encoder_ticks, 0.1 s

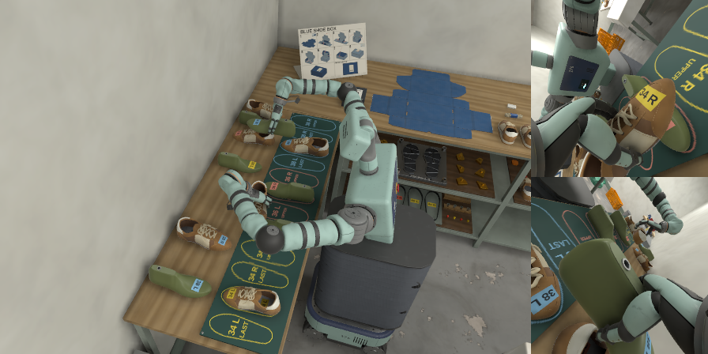R joints 82 90 -61 87 -73 85 75, 551 -346 119, 20 0 -98, 1 100 0, 61, tips 14 5 105, 18 77 106, 4 79 105. L joints 105 66 -80 94 -74 109 24, 477 144 119, 10 -29 -95, 96 26 2, 60, tips 13 -4 105, 17 -77 105, 3 -77 106. Torso joints 145. Base. Camera 161 1136 1348, 19 -67 -72, -96 -29 1
2985,3071,1354,3040,1222,3016,2906,61,14,5,105,18,77,106,4,79,105,3242,2796,1142,3113,1210,3284,2319,60,13,-4,105,17,-77,105,3,-77,106,145,0,0,2048

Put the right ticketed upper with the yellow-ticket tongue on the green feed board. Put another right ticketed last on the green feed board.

2942,3149,1364,3085,1267,3015,2861,46,15,45,96,17,51,104,4,65,104,3286,2782,1077,3104,1118,3455,2034,44,13,-12,105,17,-72,105,3,-75,106,146,0,0,2048
